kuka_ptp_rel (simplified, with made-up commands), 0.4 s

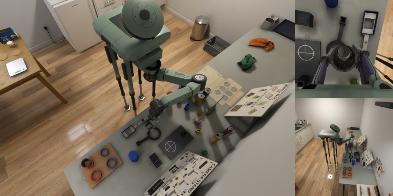R joints -30 101 75 129 76 81 -17, 518 -271 131, 3 -25 -97, -99 -10 0, 51. Torso joints 613. Base. Camera 792 -505 1167, -39 31 -87, 64 77 -1

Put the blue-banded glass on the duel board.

PTP_REL {A1 16.62, A2 3.15, A3 4.42, A4 -9.07, A5 1.86, A6 -2.02, A7 -5.63}
GRIP(46.3)
